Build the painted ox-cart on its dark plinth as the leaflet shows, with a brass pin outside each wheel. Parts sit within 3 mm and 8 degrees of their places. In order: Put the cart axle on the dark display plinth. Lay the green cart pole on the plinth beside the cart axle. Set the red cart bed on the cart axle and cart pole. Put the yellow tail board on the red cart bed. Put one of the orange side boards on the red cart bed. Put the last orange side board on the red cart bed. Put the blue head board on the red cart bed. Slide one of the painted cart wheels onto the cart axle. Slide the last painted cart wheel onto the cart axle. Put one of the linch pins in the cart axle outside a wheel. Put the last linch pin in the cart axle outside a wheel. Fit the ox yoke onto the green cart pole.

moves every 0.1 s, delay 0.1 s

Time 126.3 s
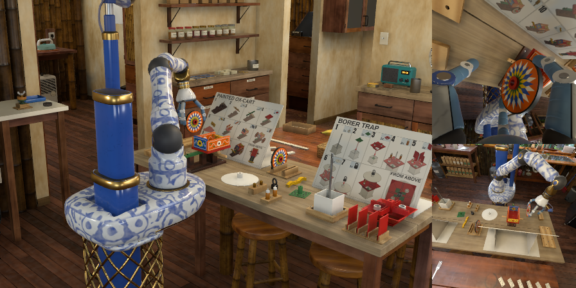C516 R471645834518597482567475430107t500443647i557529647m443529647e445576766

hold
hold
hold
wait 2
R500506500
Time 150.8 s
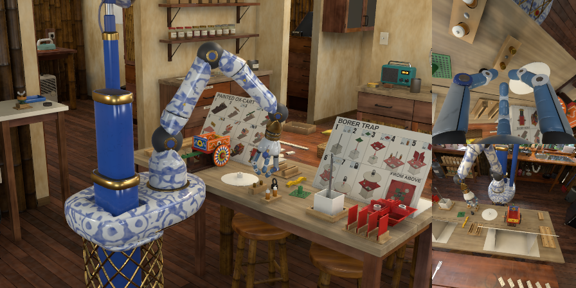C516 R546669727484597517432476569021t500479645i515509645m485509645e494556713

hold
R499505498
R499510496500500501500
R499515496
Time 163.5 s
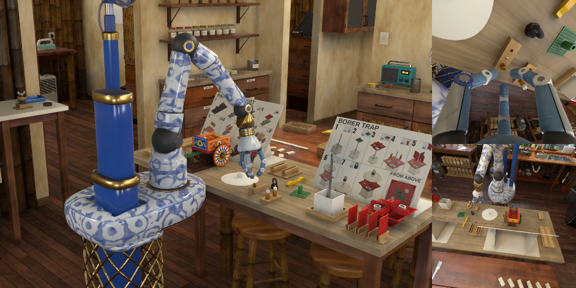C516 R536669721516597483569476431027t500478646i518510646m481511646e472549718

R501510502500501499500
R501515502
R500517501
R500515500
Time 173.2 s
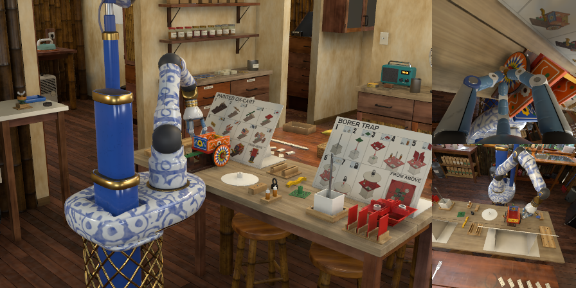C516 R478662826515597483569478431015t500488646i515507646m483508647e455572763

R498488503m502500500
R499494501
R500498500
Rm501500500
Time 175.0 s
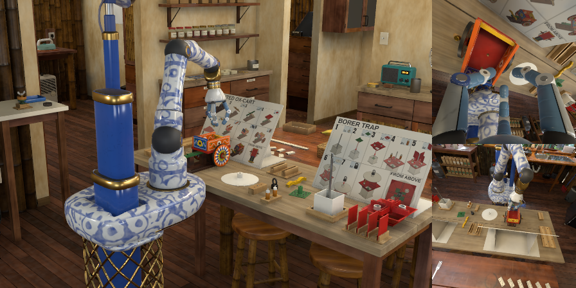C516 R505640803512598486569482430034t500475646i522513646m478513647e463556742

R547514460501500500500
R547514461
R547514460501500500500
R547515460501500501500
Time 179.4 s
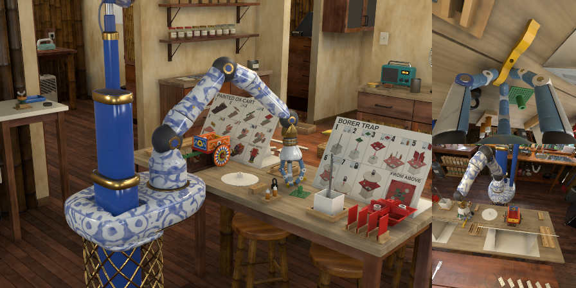C516 R577683739509599491569488429022t500480646i517510647m485509646e507571734

Rt500499500i496498500m499500500
Rt500502499i497498498m503498498
Rt500505498i495497497m505496497
Ri497498498
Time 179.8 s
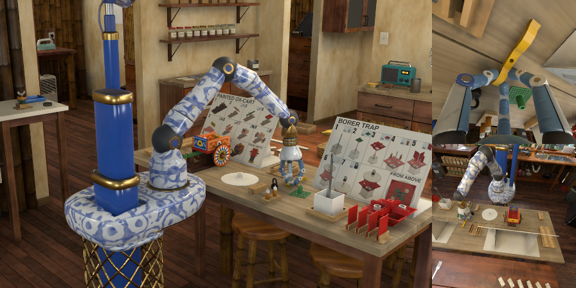C516 R577683739509599491569488429018t500481646i513508646m486508646e507571734

hold
Ri499497499m502497499
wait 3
R500494500
R500487500500499500500t500505498i500496499m501496499
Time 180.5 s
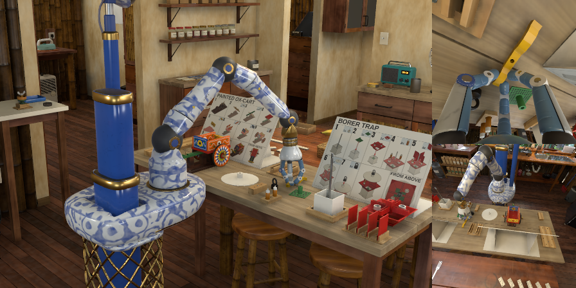C516 R577683739509599491569488429016t500481646i512508645m488508646e507571734

R500475500500497501500
R500464500500494501500
R499453501500491501500
R496447502500488502500
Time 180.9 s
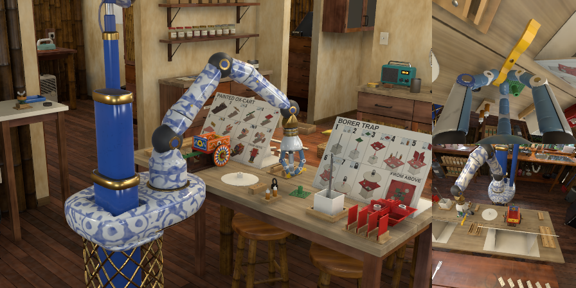C516 R577670739509599492574488434016t500481646i513507645m488508646e503567732

R485448505499485503500
R471454510499482503500
R457465515500480503500i501497500m500496499
R449475518500479503500
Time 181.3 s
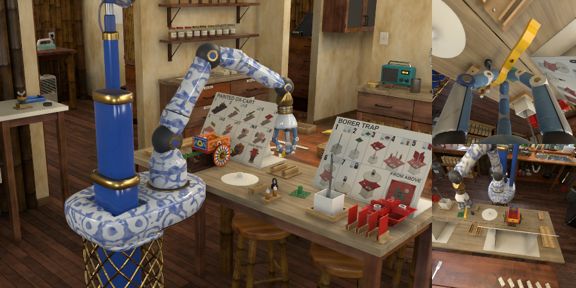C516 R568649742508599494588490453016t500481646i513507645m488508646e493558726

R444483520499479503500
R443489520499480503500
R442493520500480503500
R441494520500480504500
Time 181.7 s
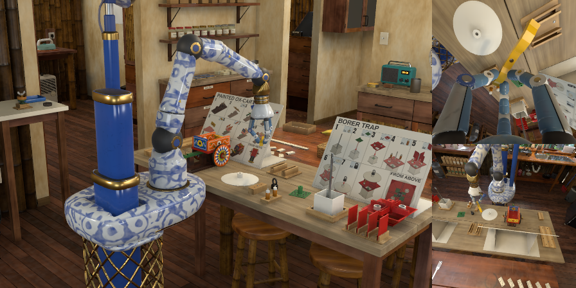C516 R544643751507600495598492482016t500481646i513507646m488507646e476550718

R441494520500480504500
R442494520500481503500
R440495521500480503500
R440495521500480503500
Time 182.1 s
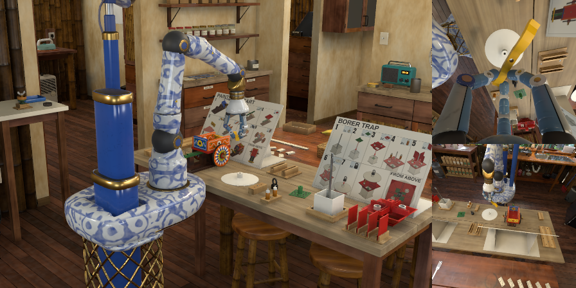C516 R520640760505600497599495511016t500481646i513507646m488507645e464546710

R441496520501480503500
R441498520501479502500
R441503520501479502500
R443510520500478503500
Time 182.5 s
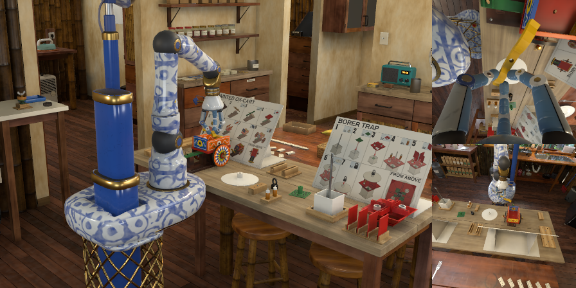C516 R495639769504600499592496540016t500481646i513507646m488507645e457546704

R452521516501479503500
R464531512501481502500
R478534507501486502500
R490531503501491501500
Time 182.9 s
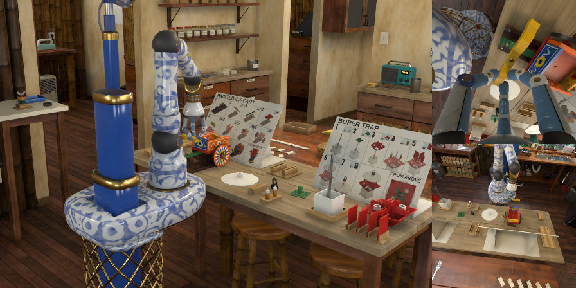C516 R477649775503600500576498564016t500481646i513507646m488507645e456546706

R497522501501494501500
R499514500
hold
hold
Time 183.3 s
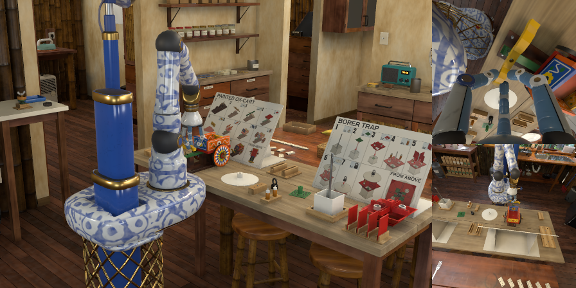C516 R475657776501600501572498570016t500481646i513507646m488507645e458546712

hold
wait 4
R500501500
hold
R500502500
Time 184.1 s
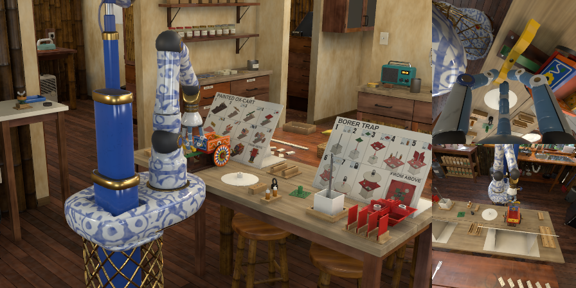C516 R475657776501600501572498570016t500481646i513507646m488507645e459546712

R500504500501499501500
R500505500
R501505499501500501500
R500505499501500501500
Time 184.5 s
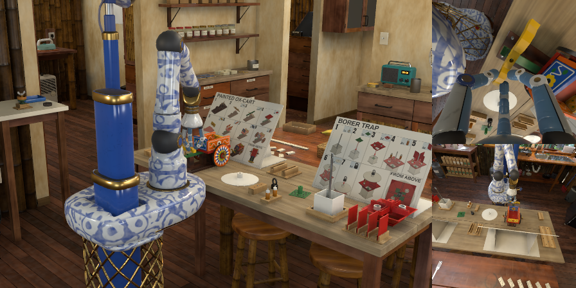C516 R475659776500600502571498570016t500481646i513507646m488507645e459546713

R500505500
R500505500
R500505500
R500505500
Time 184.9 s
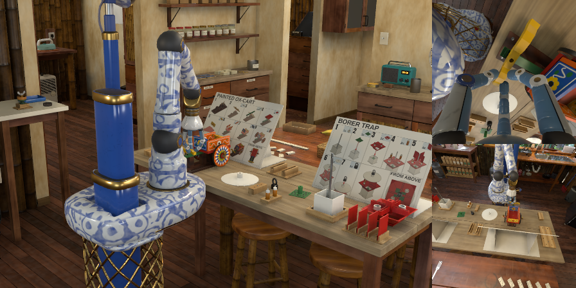C516 R475661776500600503571498570016t500481646i513507646m488507645e459547714

R500505500
R500505500
R500505500
R500504501
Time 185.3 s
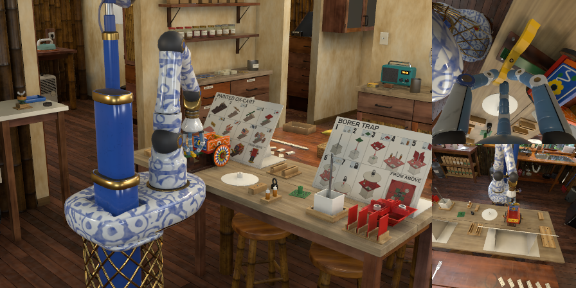C516 R475663776500600503571498570016t500481646i513507646m488507645e460547715

R500503501
R500502500
hold
hold
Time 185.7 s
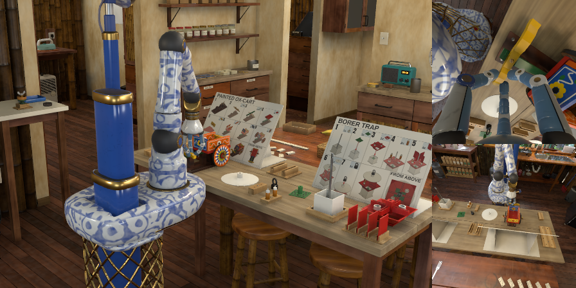C516 R475665776500600503571498570016t500481646i513507646m488507646e461547717

hold
Rt500503499i500499500m500498500
R500499500t500501500i499500500m501500500
Rt500499500i501500500m499500500
R500499500t500498500i502500500m498501500
R500494500t500498500i503501500m497501500
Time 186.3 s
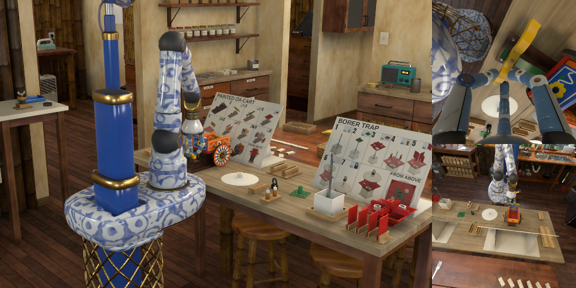C516 R475665776500600503571498570018t500480647i513508646m488508646e461547716

R500488500t500497500i504501500m497501500
R500479500t500495499i506504500m493503500
R501471500t500497500i506503501
R501463500i504503501m495503501
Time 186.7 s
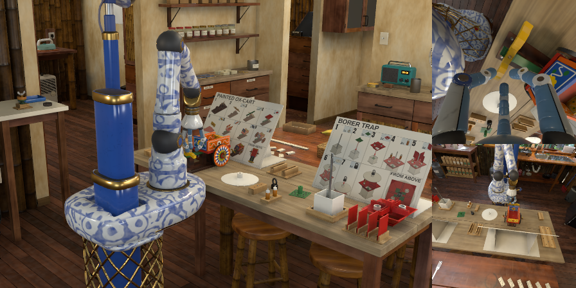C516 R475658776500600503571498570028t500475646i518510646m483510646e459546713

R500459500
R500463500i501501500
R500469500m499500500
R500479501m499500500
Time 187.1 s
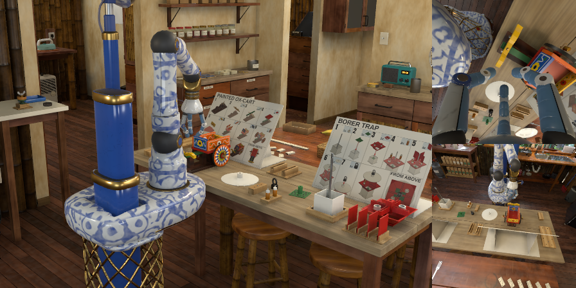C516 R475642776500600504571498570033t500475647i521512647m479512647e455546703

R500487501
hold
hold
R500500500
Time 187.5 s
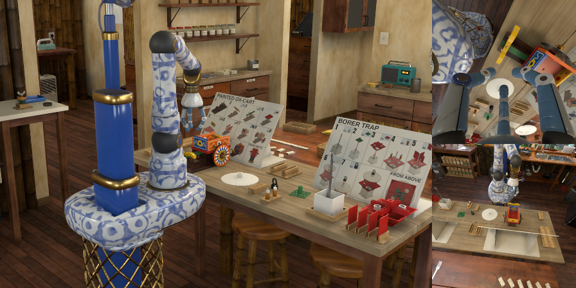C516 R475637776500600503571498570034t500475647i521512647m479512647e454546701

hold
hold
hold
hold
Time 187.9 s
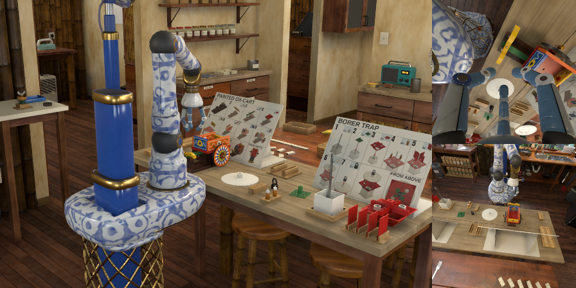C516 R475637776500600503571498570034t500475647i521512647m479512647e454546701

hold
hold
hold
hold
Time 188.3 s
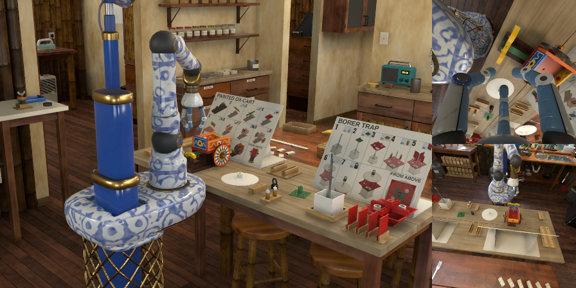C516 R475637776500600503571498570034t500475647i521512647m479512647e454546701

done
